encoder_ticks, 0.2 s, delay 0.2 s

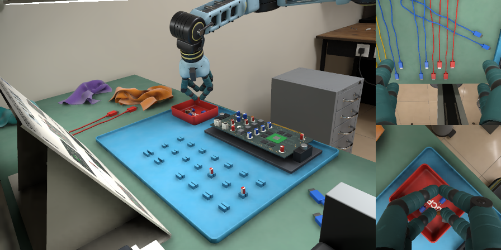R joints 80 79 -89 88 -106 101 53, 388 -545 80, -30 -30 -91, -72 69 1, 0, tips 19 -6 131, 19 7 131, -19 10 132, -19 -10 131. L joints 96 27 -72 87 -86 111 -29, 489 102 267, 0 0 -100, 0 -100 0, 112, tips 19 66 131, 19 -66 131, -19 -66 131, -19 66 131. Torso joints 655. Base. Camera 890 139 381, -50 -75 -43, -81 58 -9
2954,2944,1039,3049,840,3199,2647,0,19,-6,131,19,7,131,-19,10,132,-19,-10,131,3141,2359,1224,3034,1075,3306,1717,112,19,66,131,19,-66,131,-19,-66,131,-19,66,131,655,0,0,2048

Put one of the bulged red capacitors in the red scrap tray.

2934,2945,1031,3013,827,3159,2617,0,19,-5,130,19,6,130,-19,6,130,-19,-6,130,3141,2360,1224,3034,1075,3306,1717,112,19,66,131,19,-66,131,-19,-66,131,-19,66,131,655,0,0,2048
